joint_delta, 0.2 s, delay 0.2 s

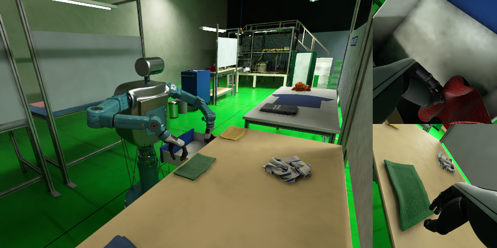R joints 102 62 -100 102 85 -45 7, 555 -264 912, 0 0 -100, 82 58 0, 23, tips 15 27 124, 21 66 125, 4 66 125. L joints 42 58 -54 107 61 -81 -47, 399 346 734, -2 57 -82, -3 82 57, 3, tips 14 -30 125, 21 -48 125, 4 -48 124. Torso joints 250. Base. Camera 1155 -978 1435, -57 75 -34, 81 59 -3

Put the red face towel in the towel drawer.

R500500500500500500499499t500500500 L498429469476438495538497t506456479i496526485m502511494 B500500500
